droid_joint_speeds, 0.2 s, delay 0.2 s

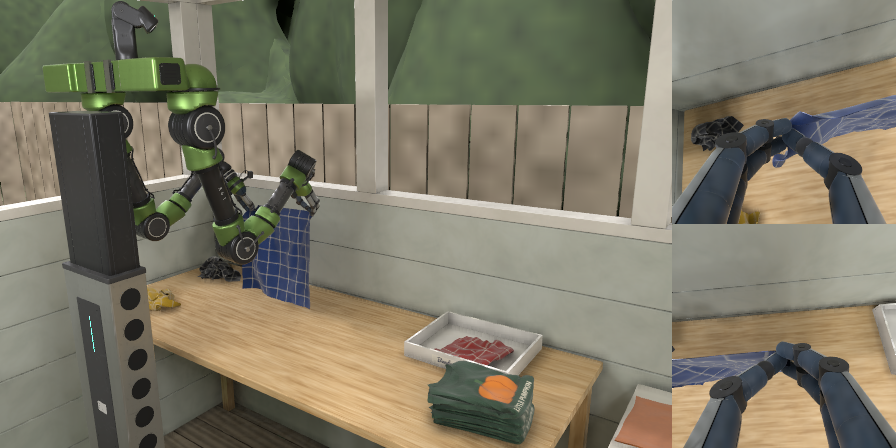R joints 9 10 125 46 -103 92, 571 -208 1217, 56 0 -83, 0 -100 0, 0, tips 0 -5 146, 12 1 147, -12 3 148. L joints -7 10 122 36 -106 84, 569 108 1190, 56 0 -83, -28 -94 -19, 0, tips 0 7 145, 12 -1 145, -12 -3 147. Torso joints 806. Base. Camera -909 -1473 1659, 76 60 -25, 61 -79 -2

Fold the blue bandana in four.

[0.03, -0.29, 0.28, 0.02, -0.01, -0.02, 1.00, 0.000, 0.000, 0.000, 0.000, 0.000, 0.000, 0.000, 0.000, 0.000, -0.07, -0.28, 0.29, -0.03, 0.02, 0.05, 1.00, 0.000, 0.000, 0.000, 0.000, 0.000, 0.000, 0.000, 0.000, 0.000, 0.000, 0.000, 0.000, 0.00]
